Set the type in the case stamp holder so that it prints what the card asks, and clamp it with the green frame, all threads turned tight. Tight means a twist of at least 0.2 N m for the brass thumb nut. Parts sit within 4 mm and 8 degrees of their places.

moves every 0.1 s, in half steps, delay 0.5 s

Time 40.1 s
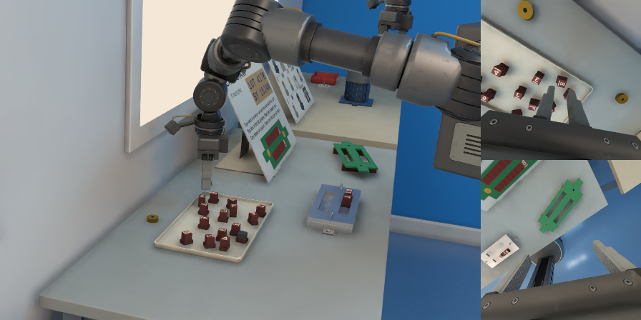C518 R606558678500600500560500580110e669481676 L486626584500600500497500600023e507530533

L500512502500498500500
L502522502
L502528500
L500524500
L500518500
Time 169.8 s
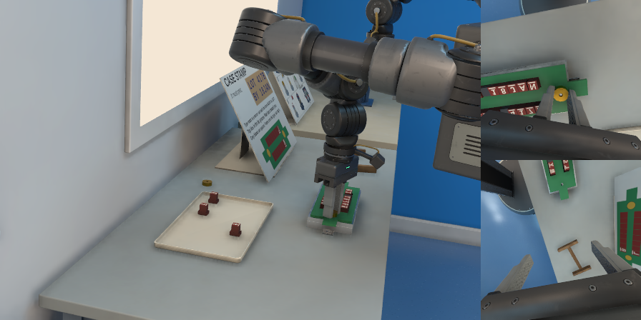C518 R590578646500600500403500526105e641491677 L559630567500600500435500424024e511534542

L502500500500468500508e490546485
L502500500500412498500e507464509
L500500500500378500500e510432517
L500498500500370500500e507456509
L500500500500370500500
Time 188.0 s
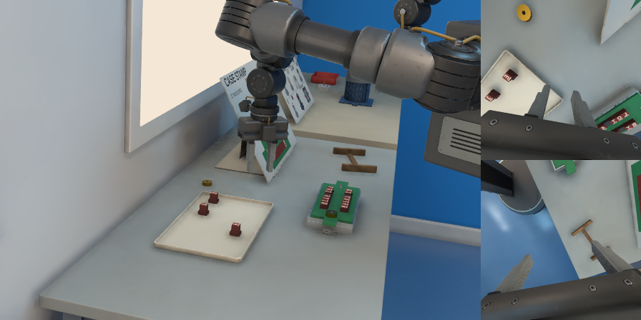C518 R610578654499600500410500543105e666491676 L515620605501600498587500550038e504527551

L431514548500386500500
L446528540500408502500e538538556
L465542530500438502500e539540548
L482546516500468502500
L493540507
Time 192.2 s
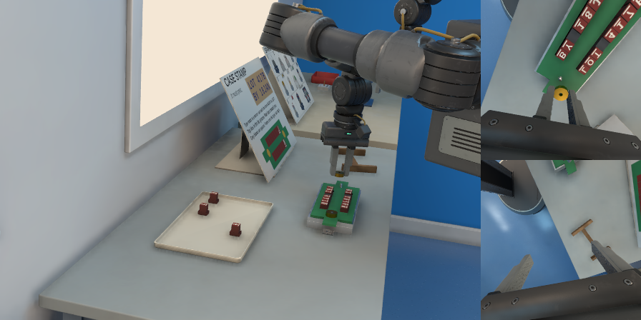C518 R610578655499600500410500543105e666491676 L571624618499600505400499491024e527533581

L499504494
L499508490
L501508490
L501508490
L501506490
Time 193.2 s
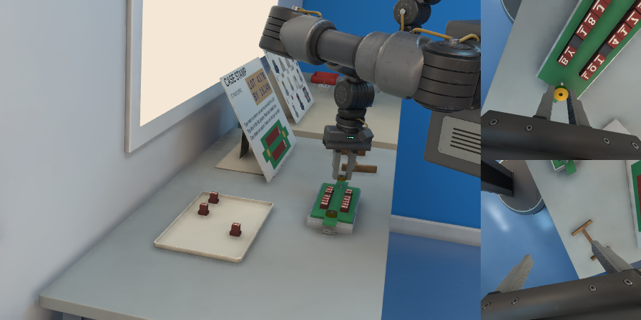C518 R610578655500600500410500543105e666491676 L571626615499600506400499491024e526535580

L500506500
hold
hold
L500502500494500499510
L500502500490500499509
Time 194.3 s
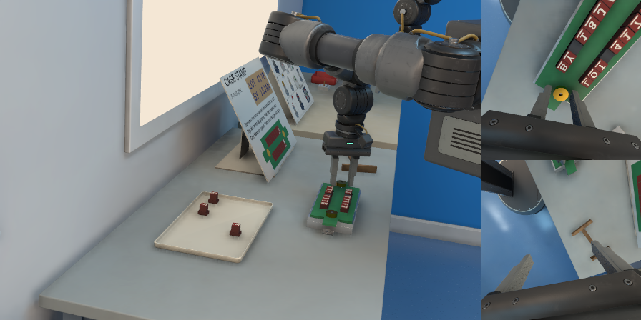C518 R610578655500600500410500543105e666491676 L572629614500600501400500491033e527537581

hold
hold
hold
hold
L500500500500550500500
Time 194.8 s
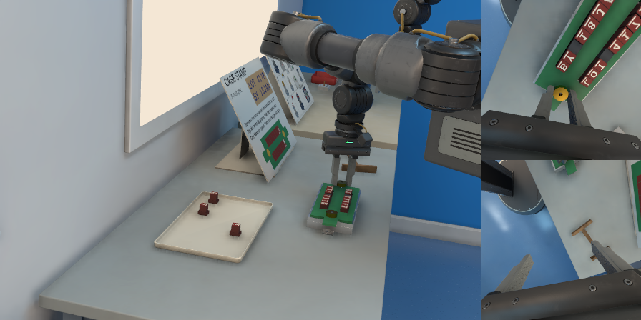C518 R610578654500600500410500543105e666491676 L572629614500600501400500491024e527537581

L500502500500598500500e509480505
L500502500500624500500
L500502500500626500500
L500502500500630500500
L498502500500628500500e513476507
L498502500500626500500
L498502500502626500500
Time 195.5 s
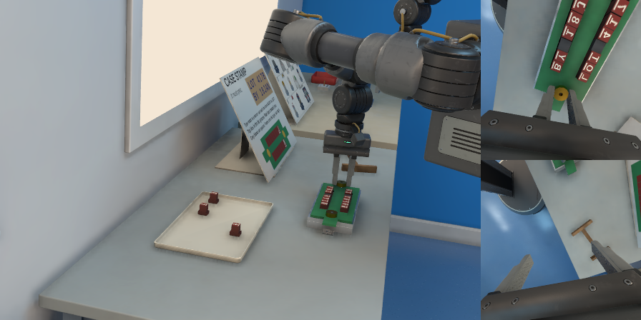C518 R610578654499600500410500543105e666491676 L572629614500600500405500532024e527534581

L498502500502628500500
L498502502502630500500e515472506
L498502502502628500500
L498502502502628502500
L498502502502628502500
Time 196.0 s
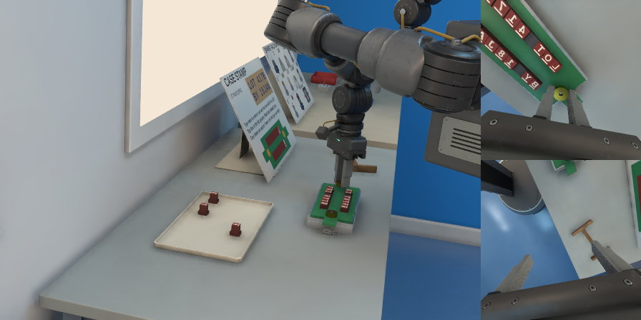C518 R610578654499600500410499543105e666491676 L572629614501600500486500599024e529529582

L498502502502628500500e517474506
L498502502500626500500
L498502502500628500500
L500502502502630500500
L500502502502628500500
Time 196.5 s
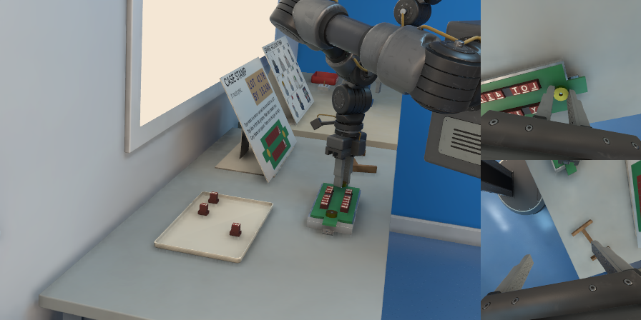C518 R610578654499600500410499543105e666491676 L572629614500600500582500557024e533523584

L500502502500628500500e506494503
L500502502500628500500
L500502502500628500500e498506500
L500502502500628500500
L500502502500628498500e496504498
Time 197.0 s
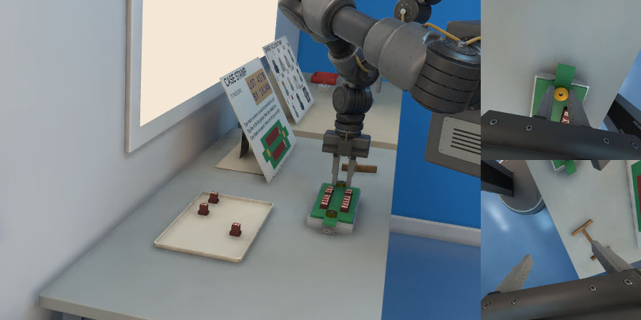C518 R610578654499600500410500543105e666491676 L572629614500600500588500453024e537517585

L500502502500626498500
L500502502500628500500
L500502502502610500510
L500500502502530500509
L500500500500438500500
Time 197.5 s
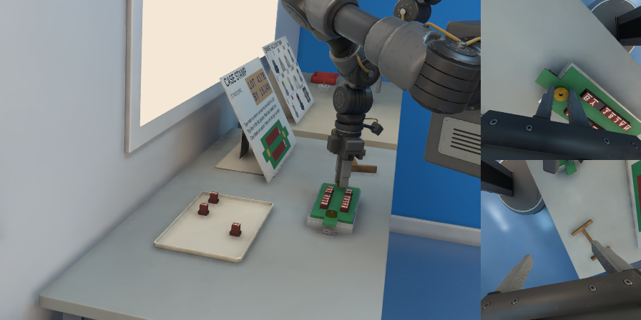C518 R610578654500600500410500543105e666491676 L571629614499600500497500400024e538517586

L500500500500384500500
L500500498500370500500
L500500498500370500500
L500500500500368500500
L500500500500370500500
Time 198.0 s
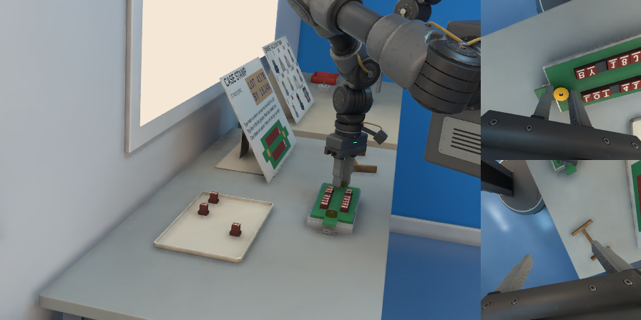C518 R610578654499600500410500543105e666491676 L572629614500600500435500424033e538516586

L500500500500370500500
L500500500500372500500e487524495
L500500500500370500500
L500500500500370500500
L500500500500370500500e489522495
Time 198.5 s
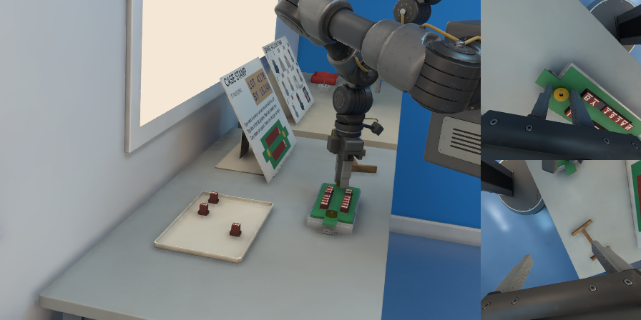C518 R610578654499600500410500543105e666491676 L572629614500600500539500408033e533523584

L500500498498372500500
L500500500500370500500
L502500500500370500500
L500500500500370500500e491520495
L500500498498370500500
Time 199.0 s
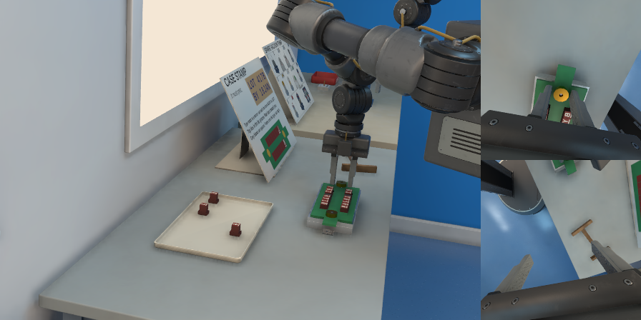C518 R610578654499600500410500543105e666491676 L571629614500600500600500495033e529529582

L500500500498370500500e500506500
L500500500500370500500e500496500
L500500500500370500500
L500500498500370500500e500498500
L500500500498370500500e504496504
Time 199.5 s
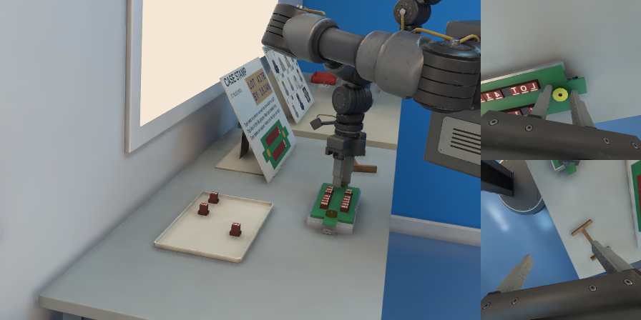C518 R610578654500600500410500543105e666491676 L571629614500600500548500587033e527535581

L500500500500372500500
L500500500500372500500e500498500
L500500500500370500500e500494500
L500498500498386500487
L500500498500470500500
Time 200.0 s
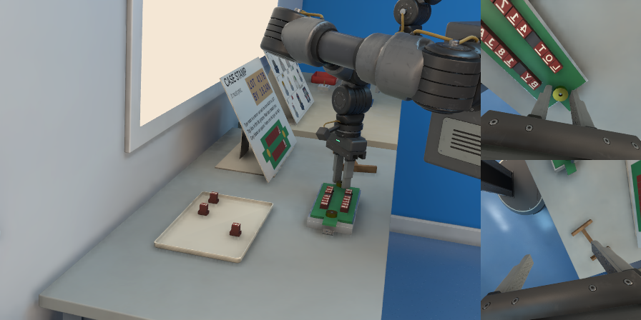C518 R610578654499600500410500543105e666491676 L571629614500600501442500581033e527534581

L500500500500560500500e502490502
L500500500500616500500
L500500500500630500500e509472505
L500500500500630500500
L498500500500630500500
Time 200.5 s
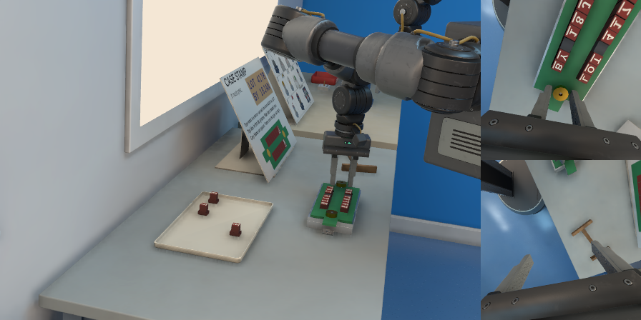C518 R610578654500600500410500543105e666491676 L572629614500600500400500494025e527535581

L498500500500632500500e511474505
L498500500502630500500
L498500500502628500500
L498500502502628500500e517470506
L498500502502630502500
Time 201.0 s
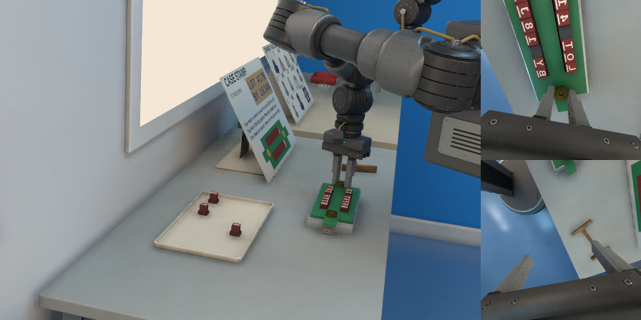C518 R610578654499600500410500543105e666491676 L572629614500600500439500579024e529530582

L498500502502632502500
L498500502502630500500
L498500502500630500500
L498500502502630500500e519472506
L498500502502630500500
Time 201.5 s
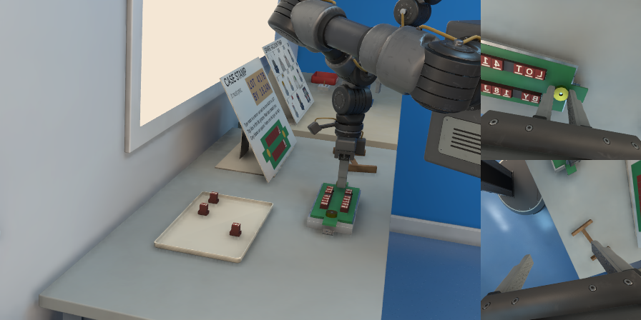C518 R610578654500600500410500543105e666491676 L572629614501600500544500590024e533523584

L500500504502630500500e508490503
L500500504500630500500
L500500504502630500500e496504498
L500500502502630500500
L500500502502630500500e500502500
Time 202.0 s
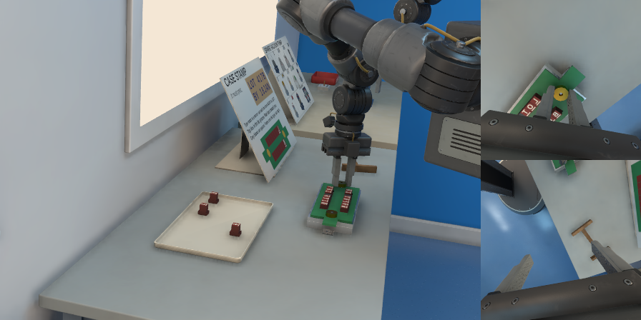C518 R610578654499600500410500543105e666491676 L572629614500600500600500499024e537517585

L500500502500630500500e502502502
L500500502500630500500
L500500502502632500500e500502500
L500500502500630500500
L500500502500622500500
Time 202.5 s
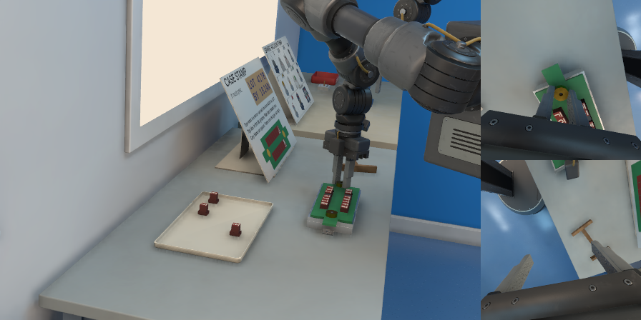C518 R610578654500600500410500543105e666491676 L571629614500600500542500409024e538517586

L500500500500580500500
L500500500500534500500
hold
hold
L500500500500450500510
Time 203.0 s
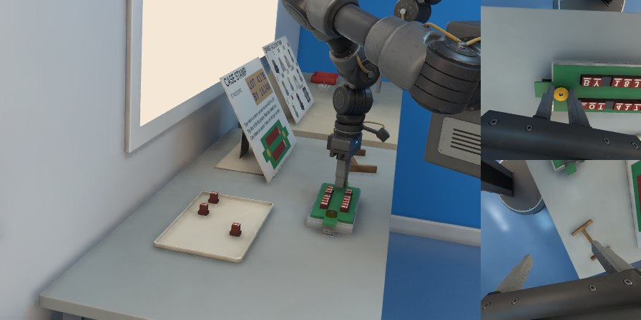C518 R610578654500600500410500543105e666491676 L571629614499600500437499422024e539516586

L500500500500400500509
L500500500500374500500
L500500500500370500500
L500502500500370500500
L500500500500370500500
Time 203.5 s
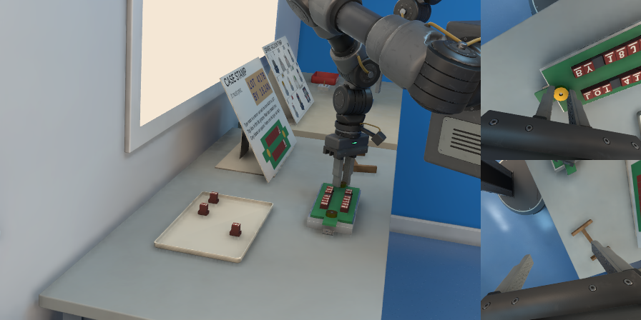C518 R610578654500600500410500543105e666491676 L572629614499600500421499438024e539516586

L500500500500370500500e483524494
L500500500500370500500
L500500498500370500500
L502500498500372500500
L500500500500372500500e494518497
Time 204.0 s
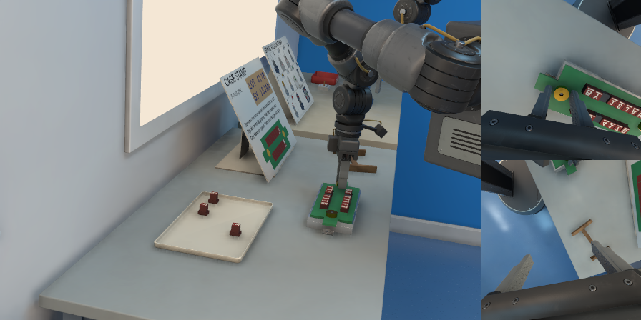C518 R610578655499600500410500543105e666491676 L571630614500600499517499401033e533523584

L500500500500370500500
L500500500498370500500
L502500500498370500500
L500500500500370500500
L500500500500370502500
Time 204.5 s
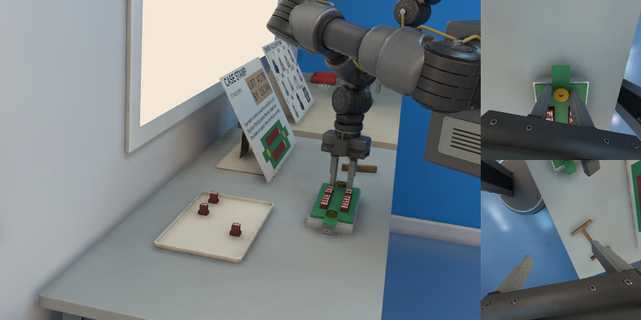C518 R610578654500600500410500543105e666491676 L572629614500600500596500472033e530529583

L500500498500370500500e496518496
L500500500500370500500e500494500
L500500500500370500500
L502500500498370500500e502504502
L500500500498370500500e504494504
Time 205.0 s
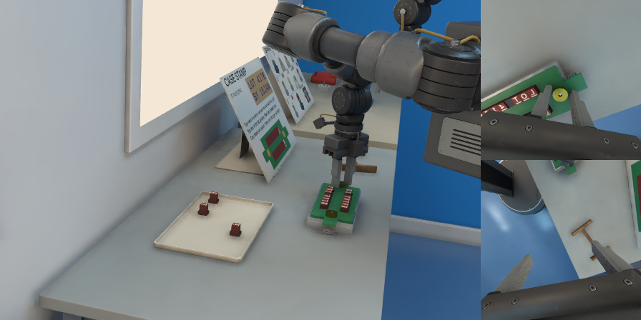C518 R610578655499600500410500543105e666491676 L571629614500600500567500575033e527535581

L500500500500368500500
L500500500500370500500e500498500
L500500498500370500500e500496500
L500498500500370500500
L500500500500388500487e496508498
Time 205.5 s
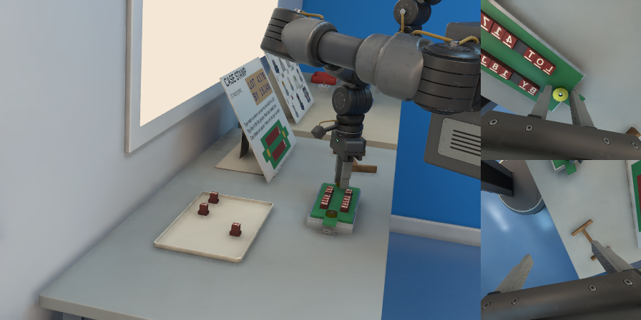C518 R610578655499600500410499543105e666491676 L572629614500600500462500592033e527535581

L500502500500470500500
L500500500500562500500
L500500500500616500500
L500500500500628500500e506476503
L500500500500632500500
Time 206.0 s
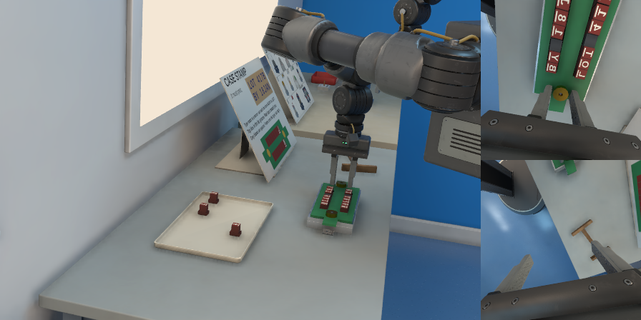C518 R610578655499600500410500543105e666491676 L572629614500600501400500506033e527536581

L498500500500630500500
L498500500500628500500e511472505
L498500500500630500500
L498500500502632500500
L498500500502632500500
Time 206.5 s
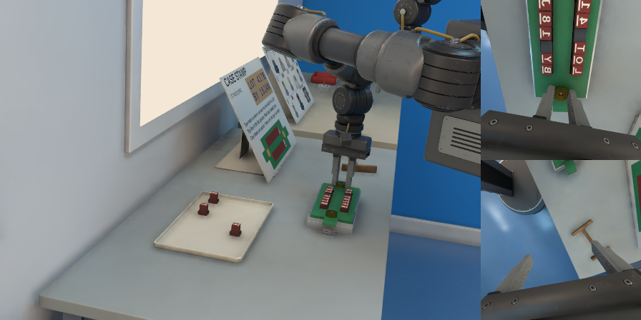C518 R610578654500600500410500543105e666491676 L572630614500600500423500564024e529532582

L498500502502630500500e519472508
L498500502502630500500
L498500502502630500500
L498500502502630500500
L498500504502630500500e521472508
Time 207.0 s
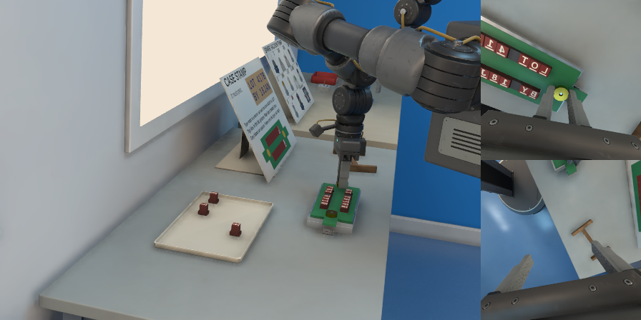C518 R610578654499600500410499543105e666491676 L572630614501600500524500597024e531526583

L498500504502630500500
L498500504502630500500e515482504
L500500504502632500500e504496502
L500500504502630500500
L500500504502630500500e496500498
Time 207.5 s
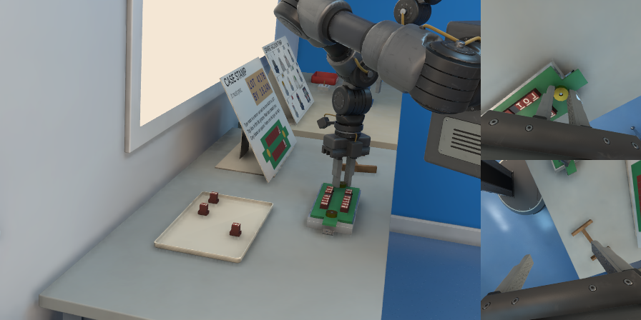C518 R610578654500600500410500543105e666491676 L572630614500600499598500521024e535520585

L500500504502630500500
L500500502502630498500e494506497
L502500502500630498500
L502500502500630500500
L502500502502630500500
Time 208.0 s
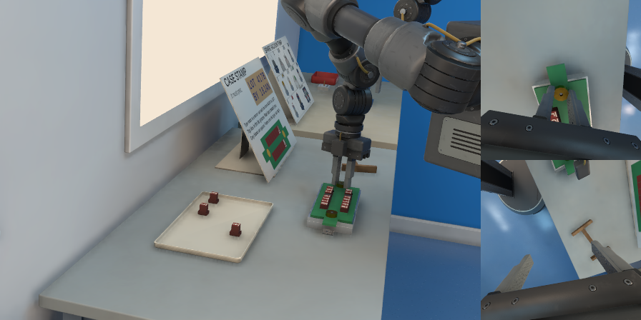C518 R610578654500600500410500543105e666491676 L571630614500600499561500421024e538517586

L502500502500614500510
L502500500500532500508
L500500500500440500500
L498500500500384500500
L498500500500370500500
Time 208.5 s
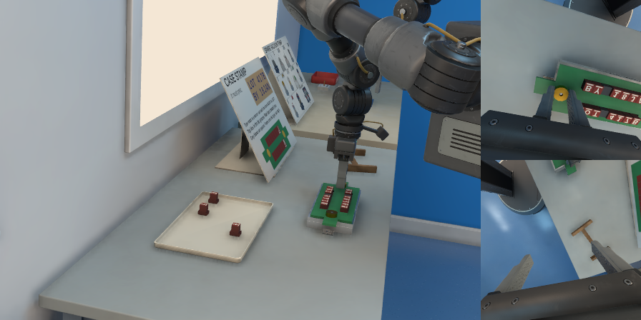C518 R610578654500600500410500543105e666491676 L571630614499600500456500410024e540515586

L500500498500368500500
L502500498500368500500
L500500500500370500500e483522494
L500500500500370500500
L500500500500370500500
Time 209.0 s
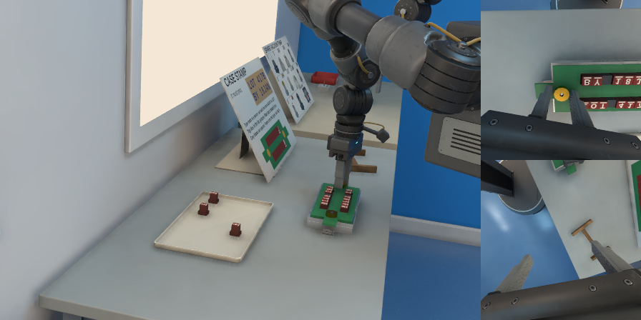C518 R610578655500600500410500543105e666491676 L572630614500600500472500404032e537518586

L500502498500370500500
L500500500500370500500e492522497
L500500500500370500500
L500498500498372500500
L500500500498370500500
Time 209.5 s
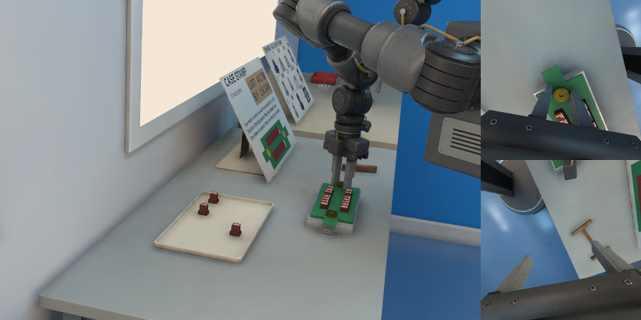C518 R610578655499600500410500543105e666491676 L572630614500600500575500434032e532524584

L500500500500370500500
L500502500500370502500e492520497
L500500498500370500500
L502500500498370500500
L500500500498370500500e496510498
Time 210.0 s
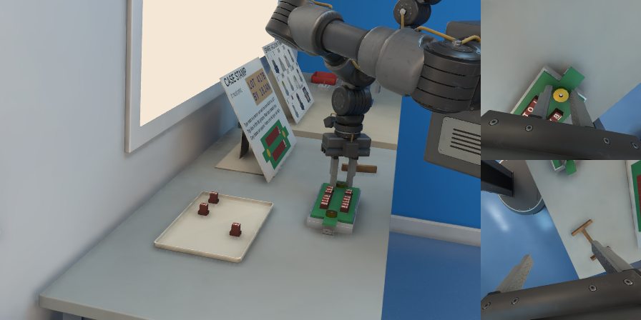C518 R610578655499600500410500543105e666491676 L572630614501600500592500538032e529531582

L500500500500370500500e504498502
L500500500500370500500
L500500500500370500500e504498502
L500500500498370500500e504492504
L500498500500370500500
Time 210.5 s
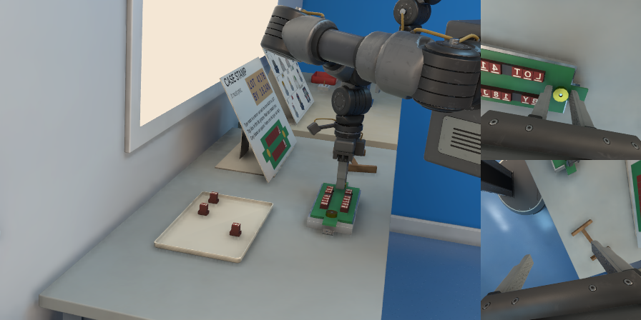C518 R610578654500600500410500543105e666491676 L572630614500600500506500600032e527536581

L500500500500370500500
L500500498500380500500e500498500
L500500498500420500500
hold
hold
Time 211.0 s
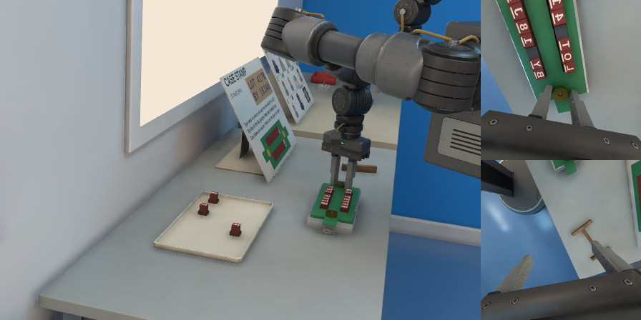C518 R610578654499600500410500543105e666491676 L572630614500600500412500548032e527536581

L500500500
hold
L500500500500526500488
L500500500500574500500e506482503
L500500500500612500500
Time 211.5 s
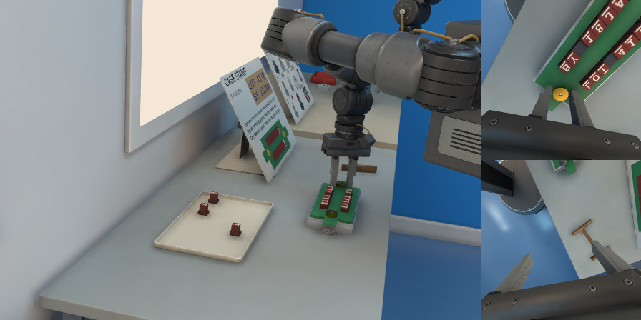C518 R610578654500600500410500543105e666491676 L572630614500600501402500481032e527536581

L500500500500628500500
L500500500500630500500e513474507
L498500500500630500500
L498500500500632500500
L498500500500630500500e511476505
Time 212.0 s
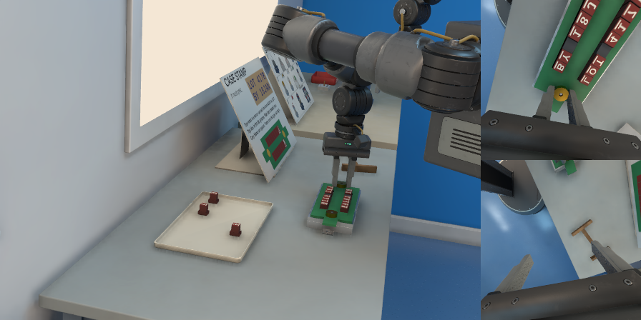C518 R610578654500600500410500543105e666491676 L572630614500600501403500524024e528533582

L498500500502630500500
L498500500502630500500e519470508
L498500502502630502500
L498500502502630502500
L498500502502630500500
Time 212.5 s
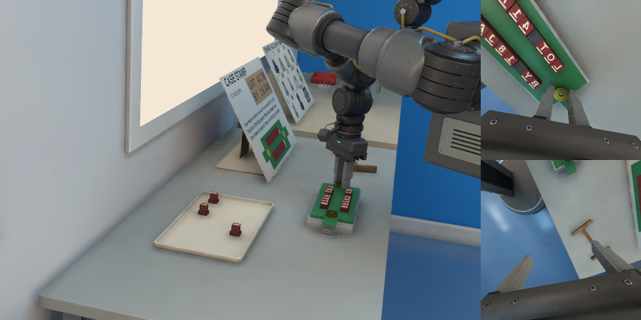C518 R610578654499600500410499543105e666491676 L572630614501600500479500598024e531527583

L498500502502630500500e519474506
L498500502502630500500
L498500504502630500500e508490503
L498500504502630500500
L500500504502630500500e502502502
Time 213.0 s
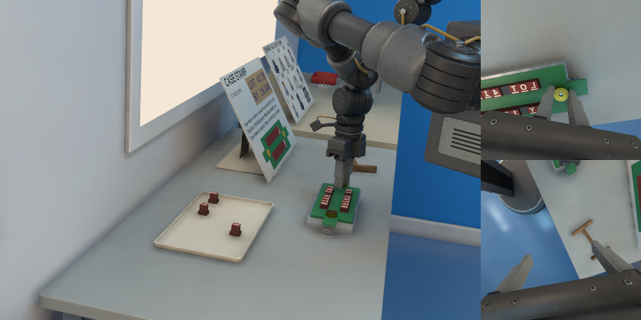C518 R610578654499600500410500543105e666491676 L572630614500600499579500561024e534521585

L500500504502628500500e500502500
L500500504502630500500e500500500
L500500502502630500500e500500500
L500500502502630500500
L500500502500630500500e498506500
